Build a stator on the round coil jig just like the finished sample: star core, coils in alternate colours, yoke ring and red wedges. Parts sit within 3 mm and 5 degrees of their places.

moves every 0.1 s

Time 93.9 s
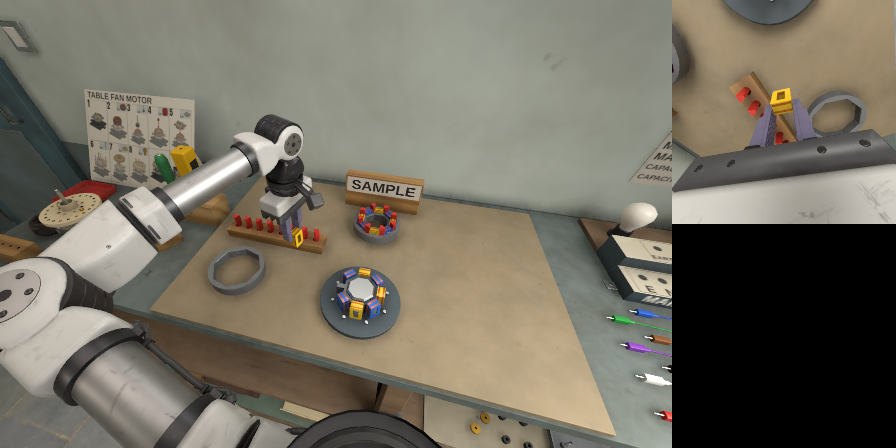C542 R478611359500600501452501412024e426564286 E514543

R536510455499485499500
R532517461499487499500
R525523469499489499500
R517525479499492499500
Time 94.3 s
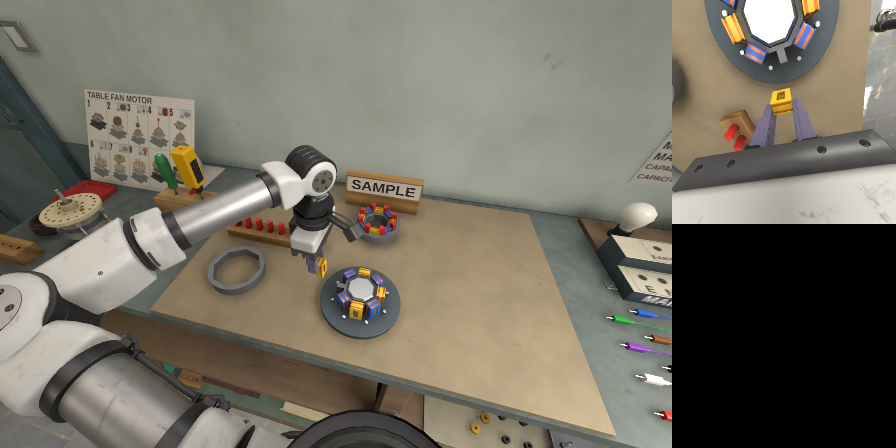C542 R491618343500600500470500405024e424565283 E514543

R510523488499495499500
R505516494500497500500
R502510498
R500504500500500500500
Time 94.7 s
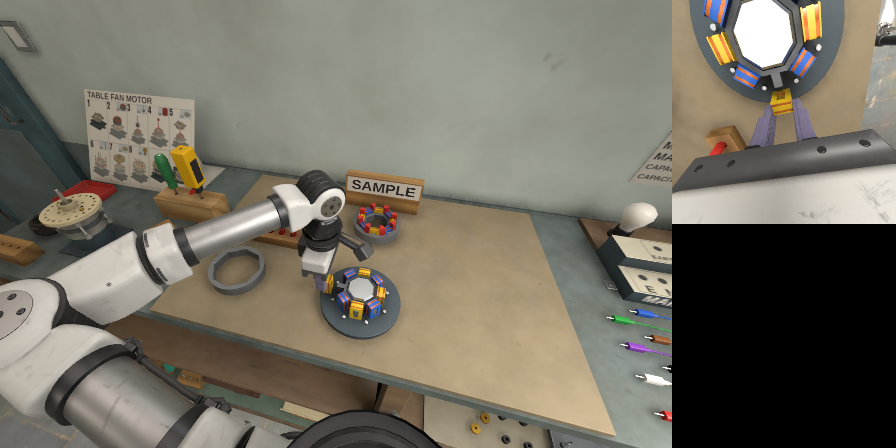C542 R494625339500600500475500403024e424568283 E514543

R500501500
hold
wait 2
R501501500
R502503499
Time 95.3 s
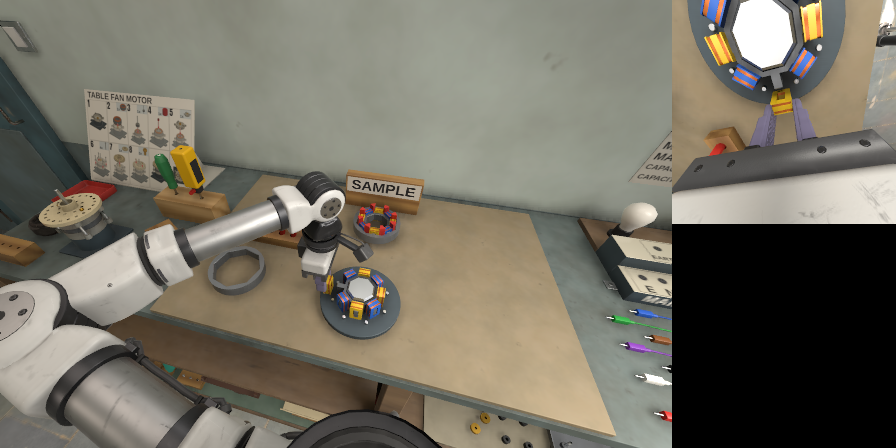C542 R494625339500600500475500403024e424569283 E514543

R504504498500499500500
R506504497
R509503497
R510504497
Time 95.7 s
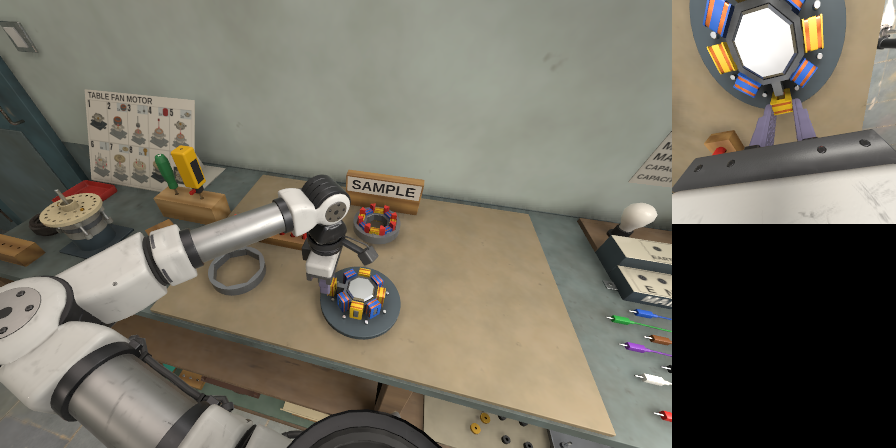C542 R496626339500600500476500403024e424569285 E514543

R510504497
R509504497
R507504498
R505504499
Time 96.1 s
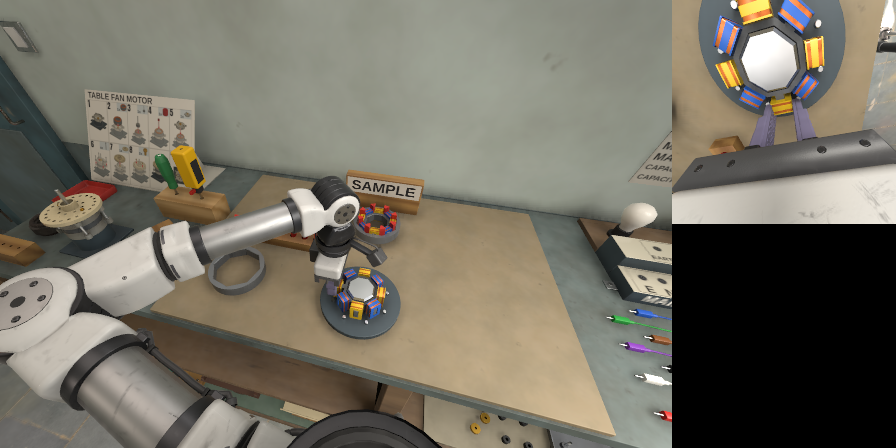C542 R500626338499600500476500403024e426568287 E514543

R503504499
hold
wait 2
R502504499
hold
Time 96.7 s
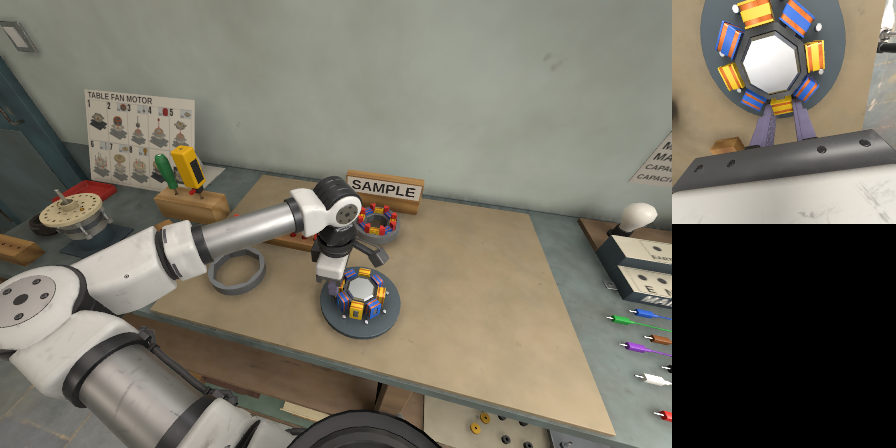C542 R501626338499600500476500403024e426568288 E514543

hold
hold
R502503499
R502502499
hold
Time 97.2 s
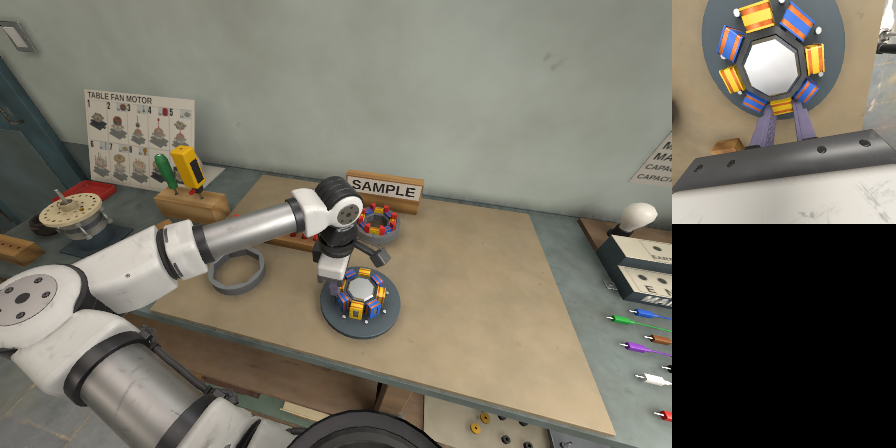C542 R501626337500600500476500403024e426568288 E514543

R501501499
hold
hold
R500500500500500500500
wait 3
R500500500500500500510
R500500500500500500505
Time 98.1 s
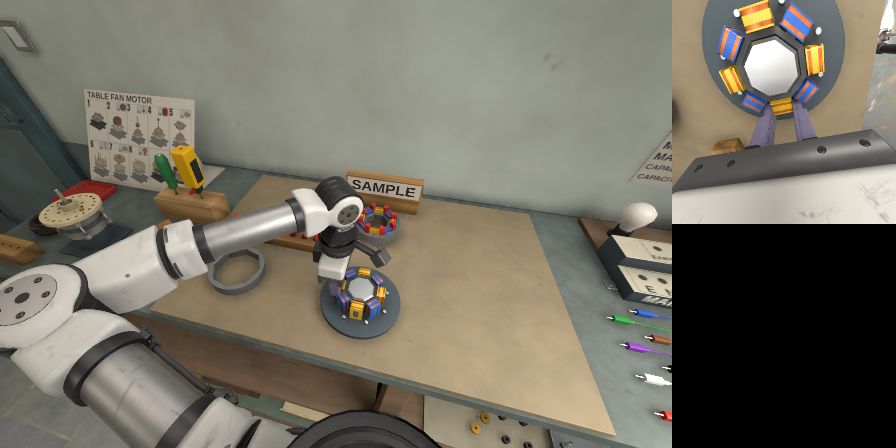C542 R501626337499600500476500403024e426568288 E514543

hold
hold
hold
hold
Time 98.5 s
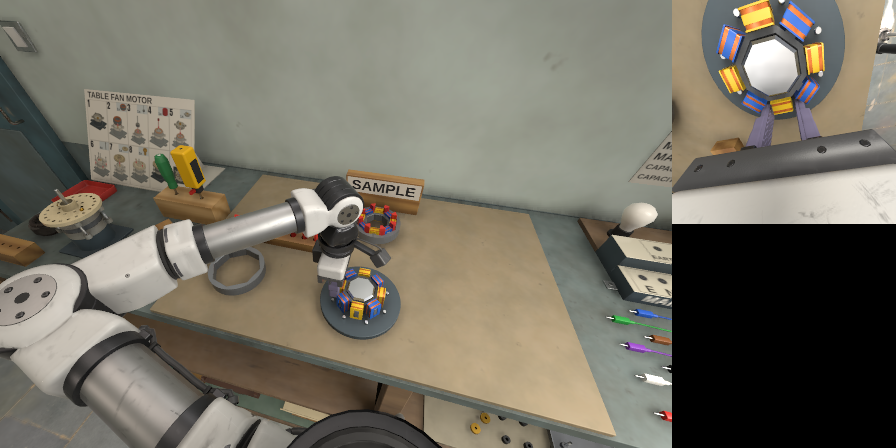C542 R501626337499600500476500403029e426568288 E514543

hold
R501497500
R501494500
R501487500
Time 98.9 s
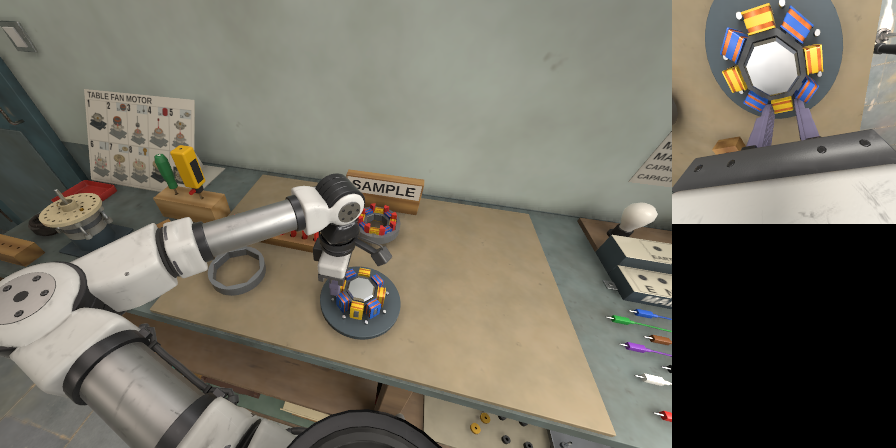C542 R502625337499600500476500403029e426567288 E514543

R500480500
R497476501
R492475502499501500540
R482479505499503500500
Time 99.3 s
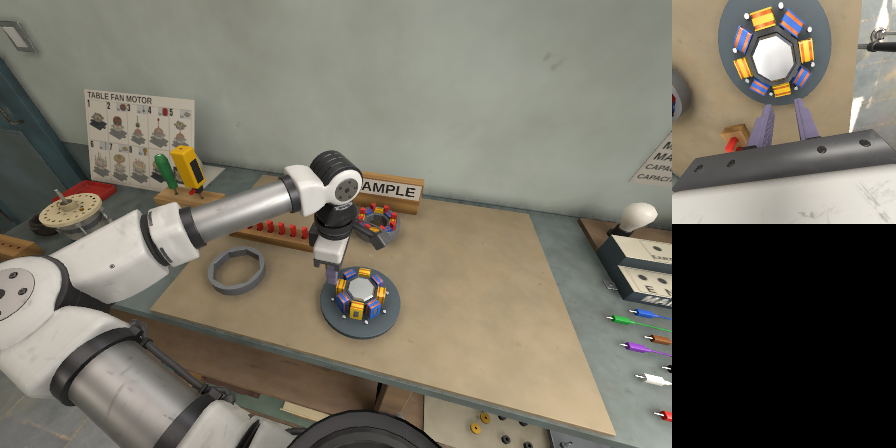C542 R499614338500600500475500403029e426563287 E514543

R469485509500504500500
R456490513500506500500
R446494516500508500500
R441497517500509500500
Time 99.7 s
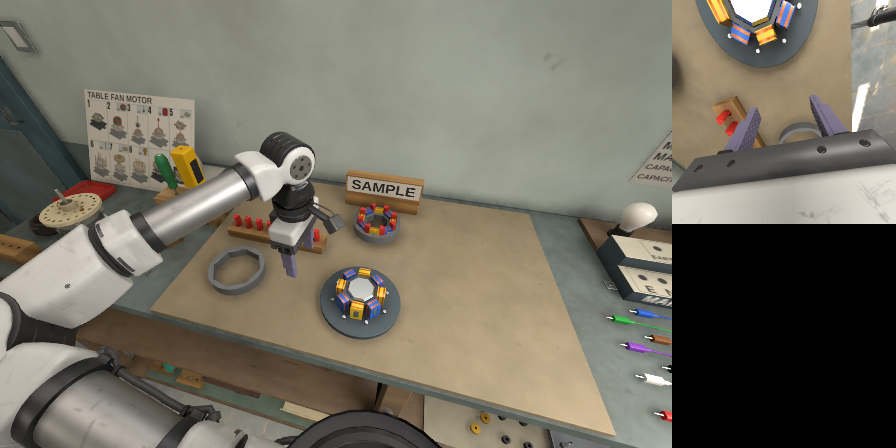C542 R479610344500600500465500406069e422564277 E514543

R439499517500509500500
R439503517501510501500
R441508517501510501500
R448516515500508501500
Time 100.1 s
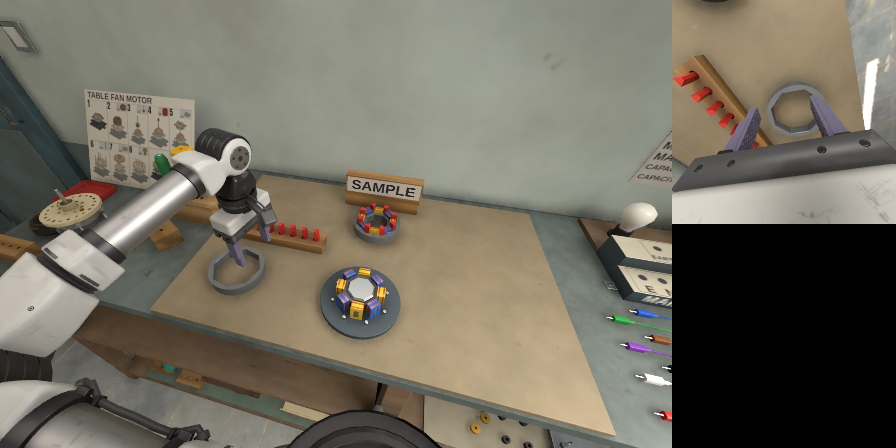C542 R454612350501600500452500412069e419569269 E514543

R457523512500507501500
R470527509500505501500
R482526506501504501500
R492520503
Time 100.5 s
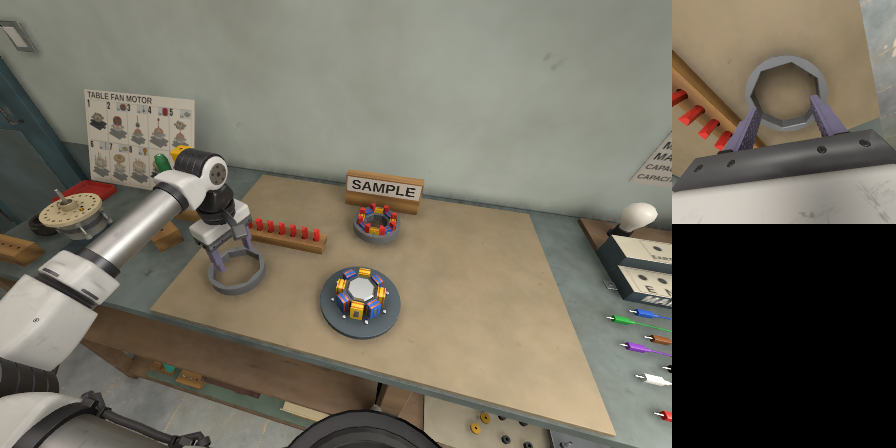C542 R442623353500600500446500416069e418574267 E514543

R497512501
R499506500500500500500
hold
hold
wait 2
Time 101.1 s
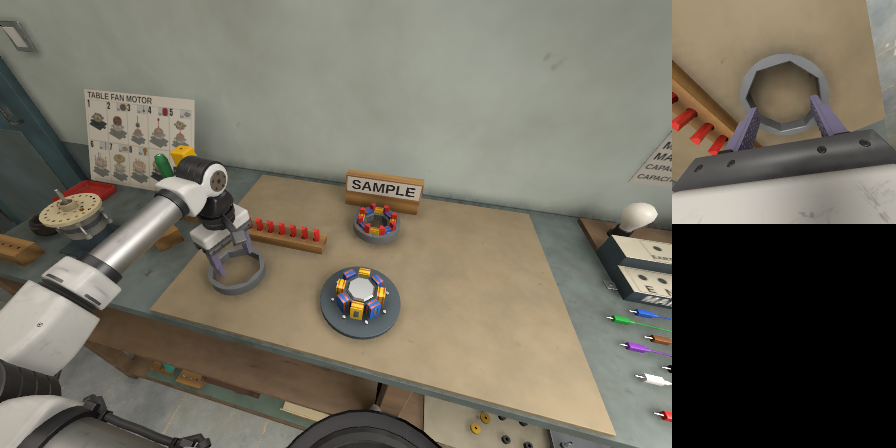C542 R442625353500600500446500416069e418576267 E514543

R500503500500498500500
R500508500500497500500
R499514500500496500500
R499517500500497500527
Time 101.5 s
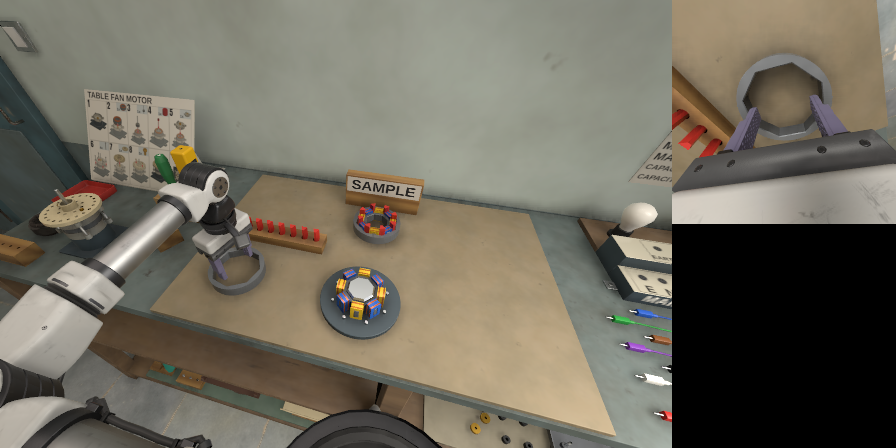C542 R442630353500600500450500413069e418578267 E514543

R499513500500498500500
hold
R500501500
hold
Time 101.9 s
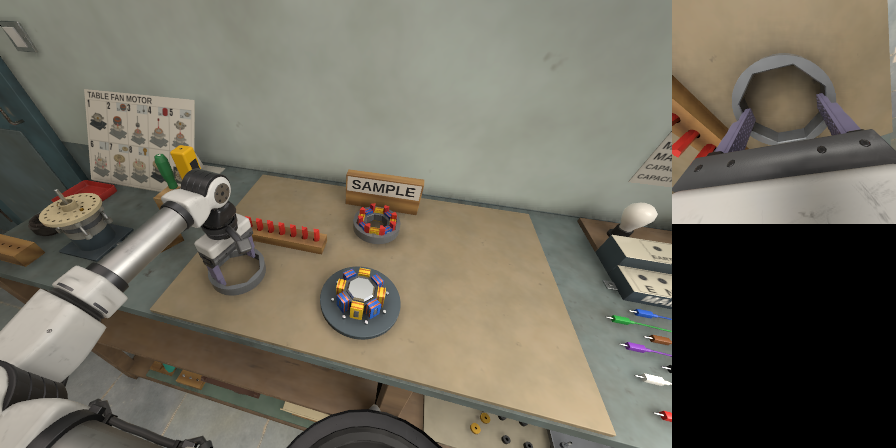C542 R442632353500600500451500413087e417579267 E514543

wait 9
R500497500
R500493500
R502483499500499500500
R505473498
R511466497500498500500
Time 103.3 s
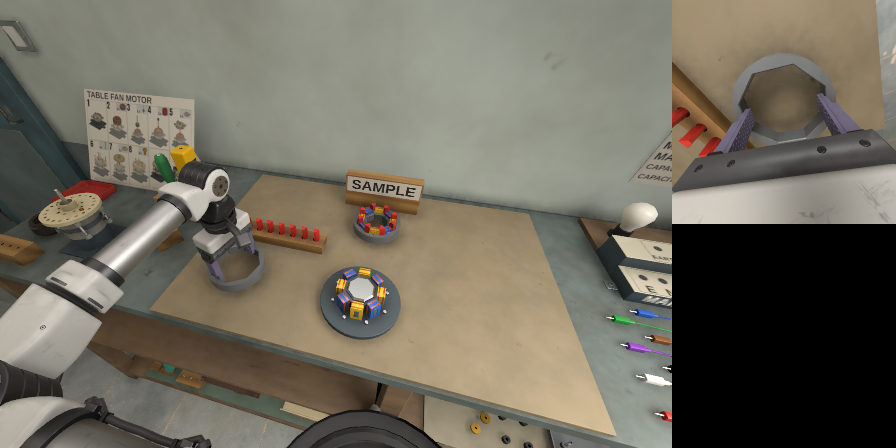C542 R443627353500600500452500413087e418576267 E514543

R517463496500497500500
R527466493500496500500
R536472490500495500500e503478503
R545481487500495500500e505472504
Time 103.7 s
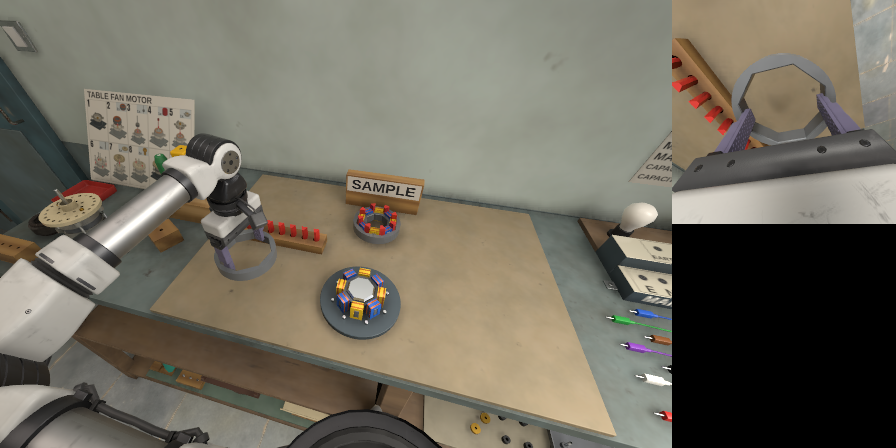C542 R453613350500600500457500410087e419568268 E514543

R551488486500495500500e506476508
R554494485500494500500
R556497485500494499500
R556498484500494499500
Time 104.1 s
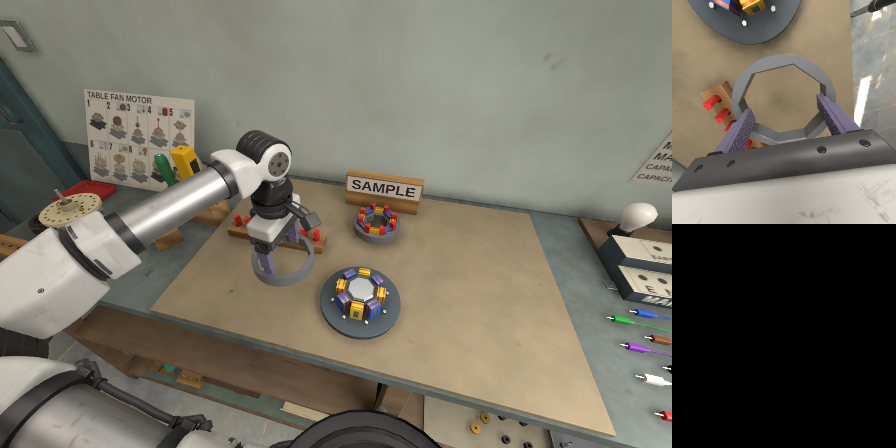C542 R476611344500600500465500406087e421561273 E514543

R556498484500494500500
R555500484500495500500
R553501486500496499500
R547504487500496499500e516498530
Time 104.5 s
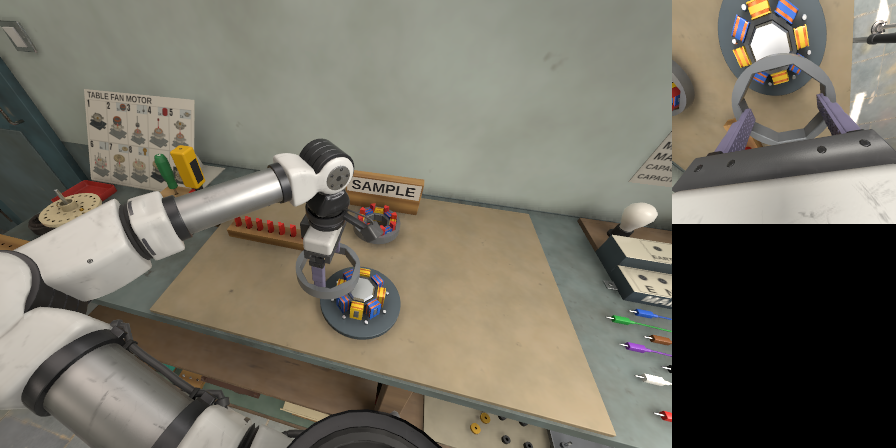C542 R499611338500600500472500404087e427556284 E514543

R540506489500497500500e515505530
R530509492500498500500e512504523
R520509495500499499500
R510506497
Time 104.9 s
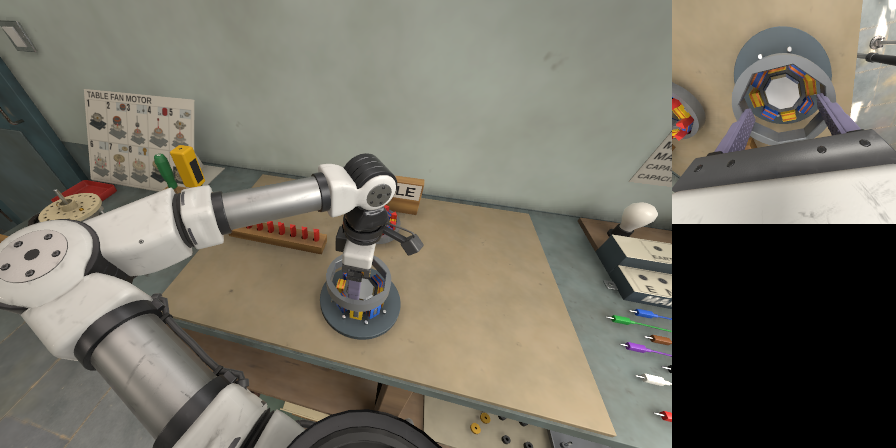C542 R513615334500600500476500403087e432557294 E514543

R504503499
hold
hold
hold
hold
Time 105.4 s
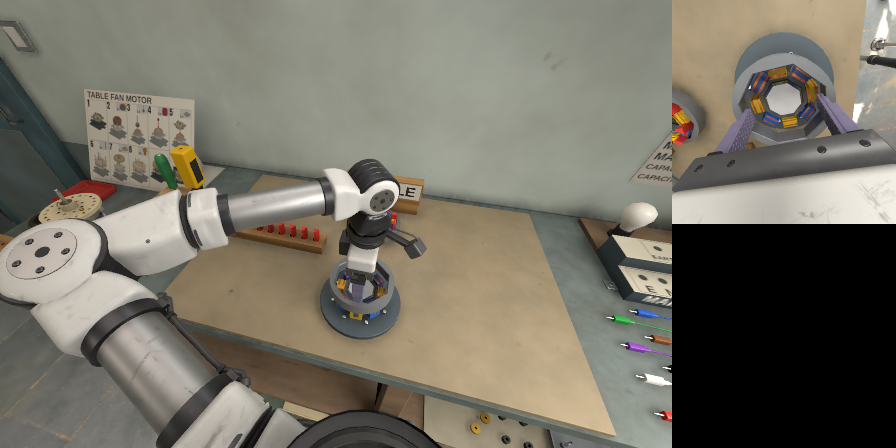C542 R514617334500600500476500403087e432558295 E514543

hold
R500498499
hold
R500499500
R500501500500499500500
R500502499
R500503499
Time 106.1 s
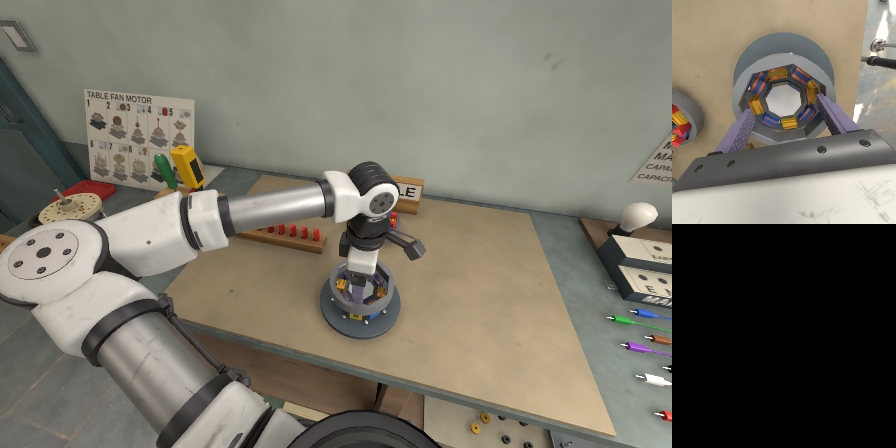C542 R514618334500600500477500403087e432559295 E514543

R500503500
R500503500
R500503500
R500502500
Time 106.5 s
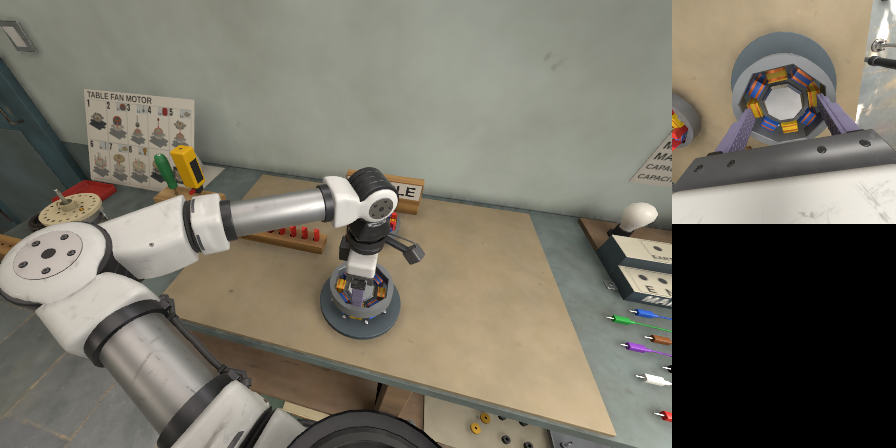C542 R514620334500600500477500403087e432560296 E514543

R500500500
R500499500
hold
hold
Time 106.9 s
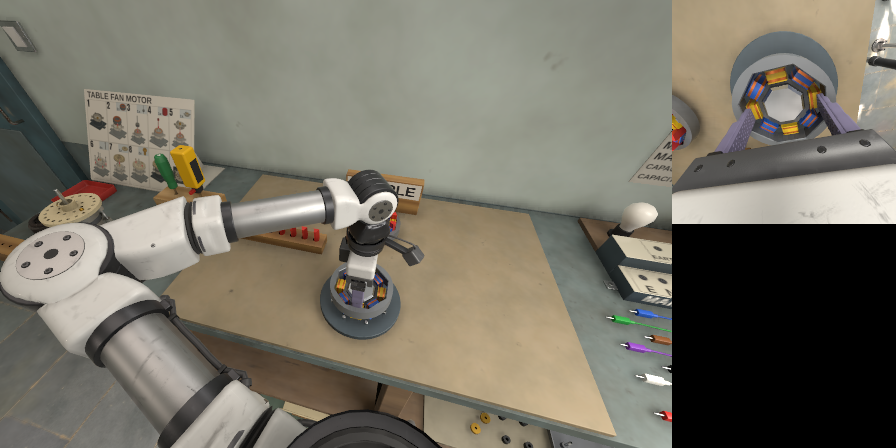C542 R514621334500600500477500403087e432560296 E514543

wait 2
R500498500500500500490
R500498500500500500490
R500498500500500500490
R499498500500500500495
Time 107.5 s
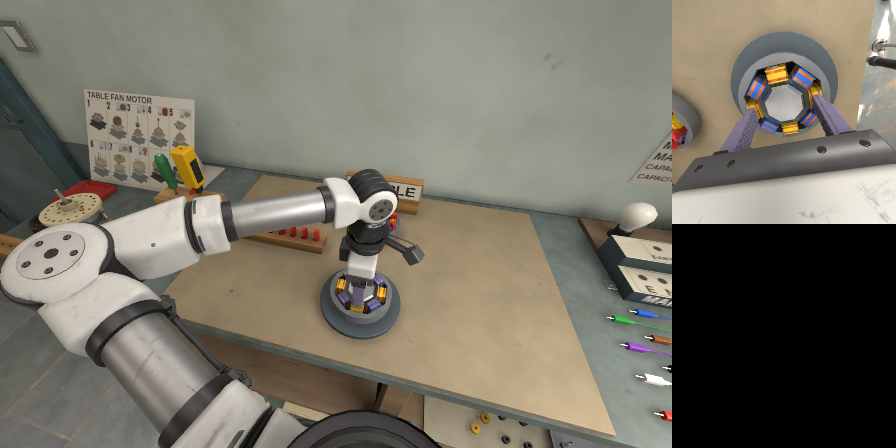C542 R514621334500600500477500403077e432560296 E514543

hold
hold
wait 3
R500496500
R499491501
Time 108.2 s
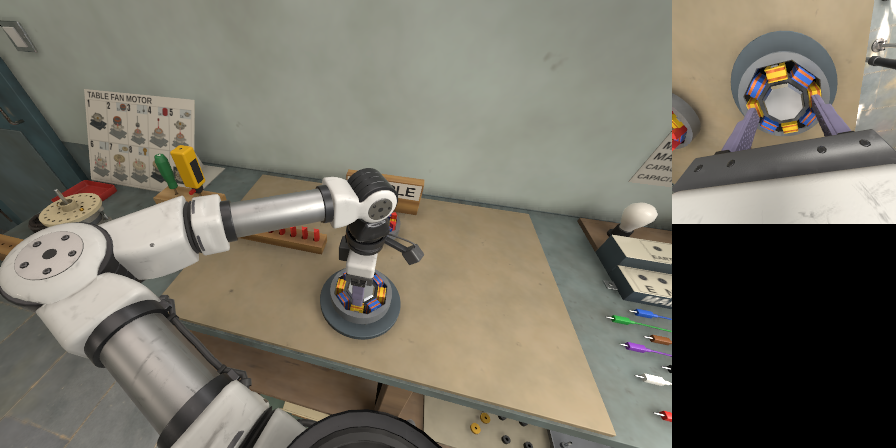C542 R514621334500600500477500403074e432560296 E514543

R495485508
R491482516500500500460
R483483528500500500460
R476486539500501500460
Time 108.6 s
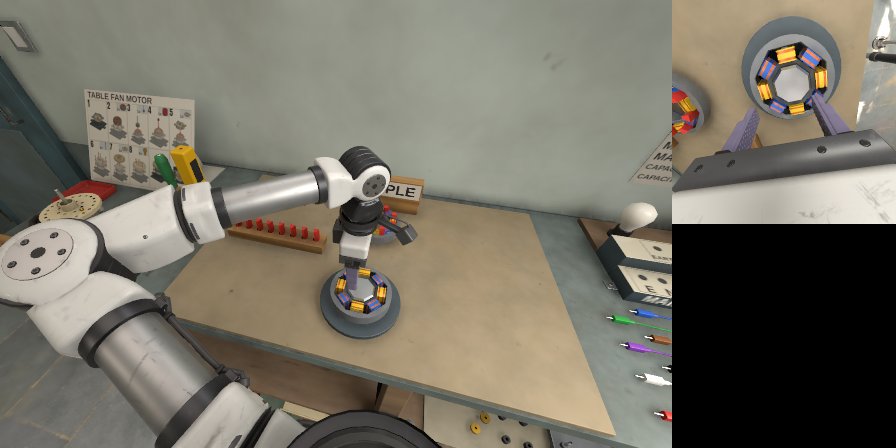C542 R510613341500600500477500403074e432558295 E514543

R470491549
R468497554501501501460
R468502553
R470506548
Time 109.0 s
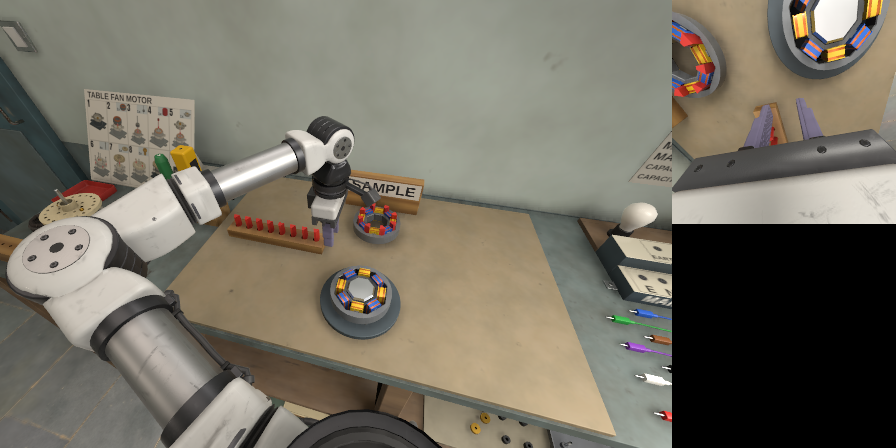C542 R496612363500600500476500403030e434559298 E514543

R476509538
R483511528
R491511516
R496508507
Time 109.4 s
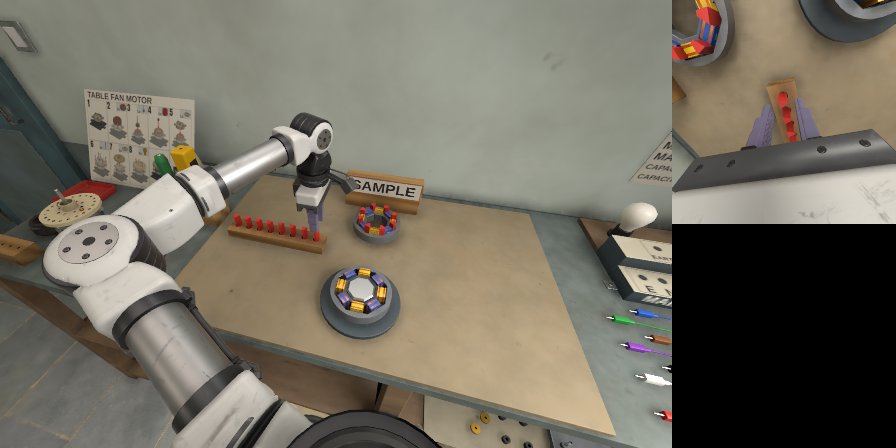C542 R489615374500600500476500403030e436563302 E514543

R499504503
R500501501
hold
hold
hold
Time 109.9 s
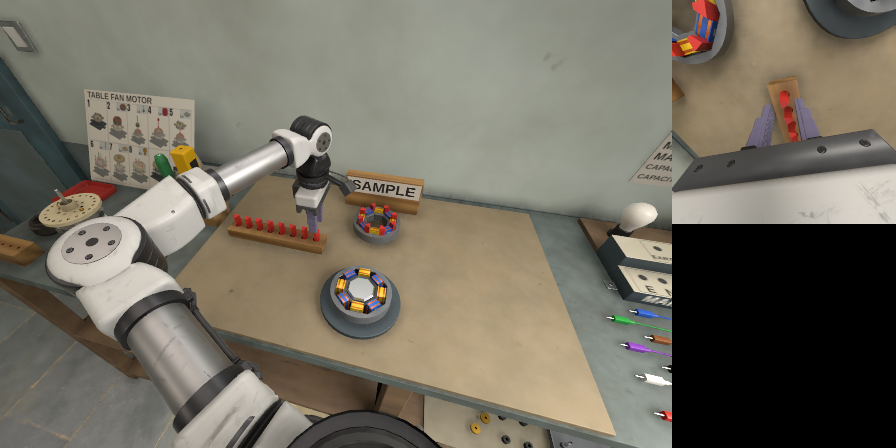C542 R488617375500600500476500403030e436563302 E514543

R499503500
R499508500
R499513500499499500500
R499516500499498500470
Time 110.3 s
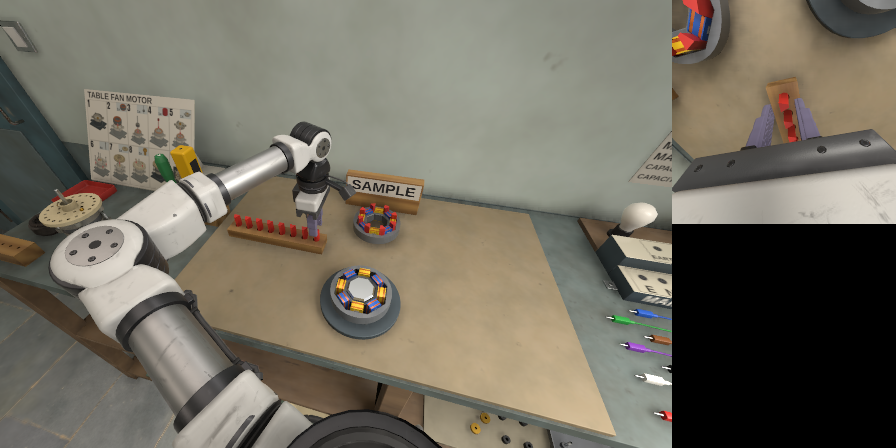C542 R488621375500600499476499403030e436565302 E514543

R499512500
R499506500
hold
hold
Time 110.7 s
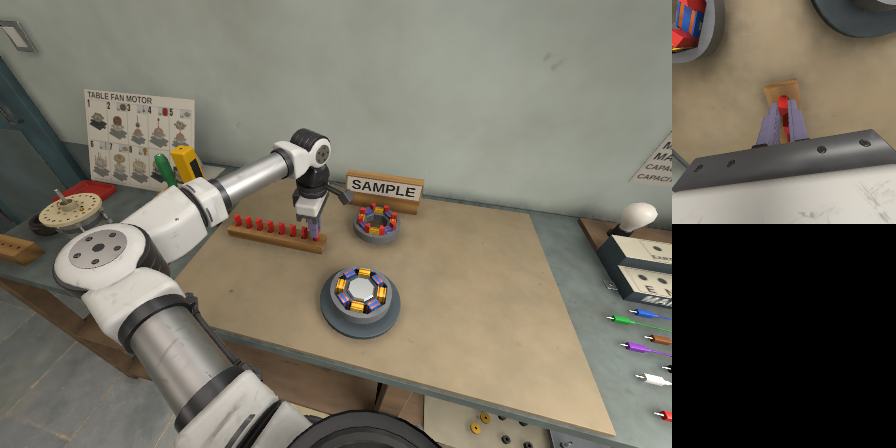C542 R487623375500600499477499403012e435566302 E514543

hold
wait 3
R500496500
R500492500
R500486500
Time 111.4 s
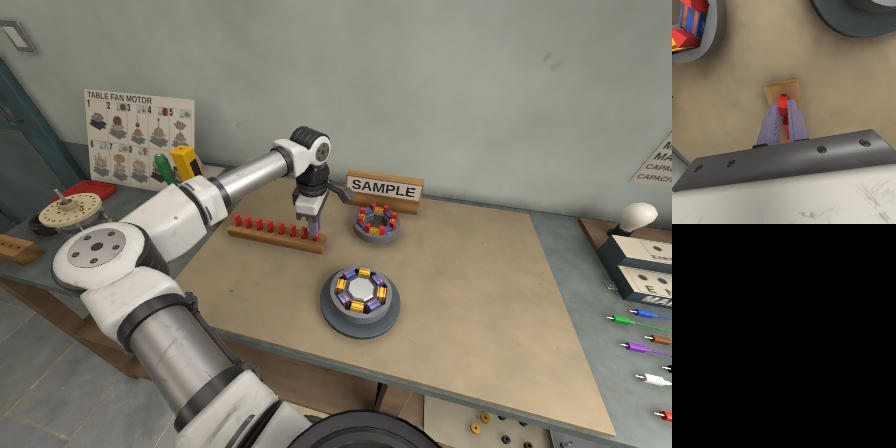C542 R487622375500600499477499403012e436565302 E514543

R501480500
R502475498500501500500
R504472496500502500500
R510473490500504500500
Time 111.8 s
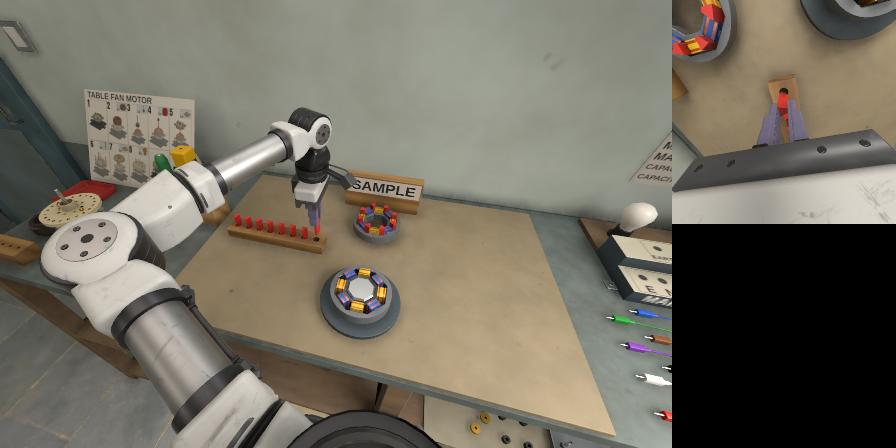C542 R488612375500600500476500403012e436560302 E514543

R517476484500506500500
R526483475500509500500
R533489467499512500500
R538495462499514500500
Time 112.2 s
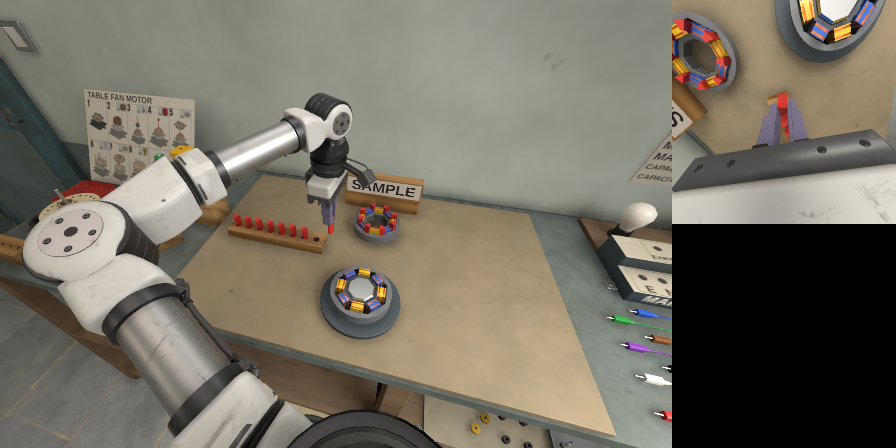C542 R499604365500600500463500407012e437556300 E514543

R541499460500515500500
R539504462500514500500
R535508466499512499500
R527511474499508499500
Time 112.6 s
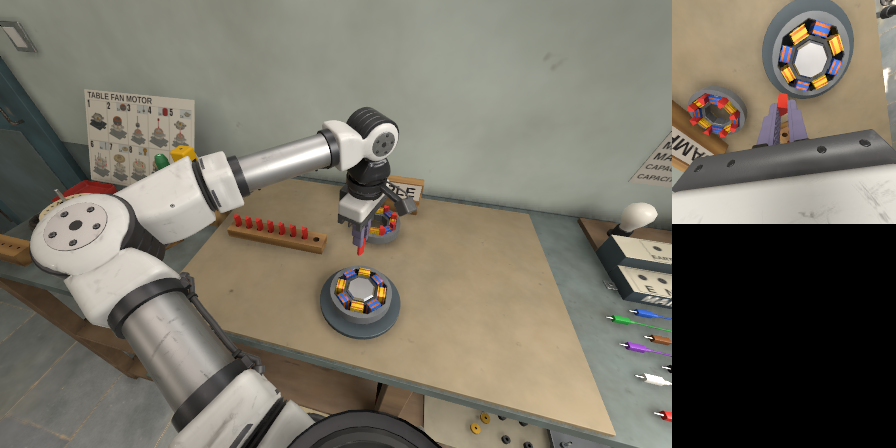C542 R513604351499600501447500415012e439555302 E514543

R519512482499505499500
R510510490500503500500
R504507495500501500500
R501504499
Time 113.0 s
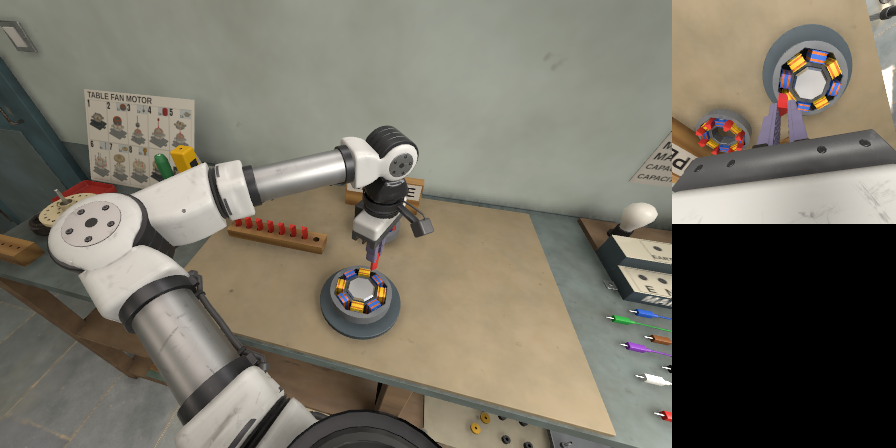C542 R520609344500600500441500419012e440556304 E514543

hold
hold
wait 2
R500501500
R501503499
